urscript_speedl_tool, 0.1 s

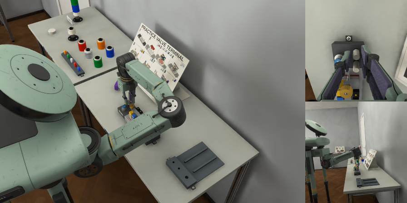R -111 1050 1045, 0 100 0, 82 0 57, 22. Base. Camera 1115, 1 71 70, 100 -1 0

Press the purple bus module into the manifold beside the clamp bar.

speedl(in_tool([0.058, 0.004, -0.130, 0.00, 0.00, -0.17]), a=5)
rq_move(124)
set_base([0.000, 0.000, 0.00])
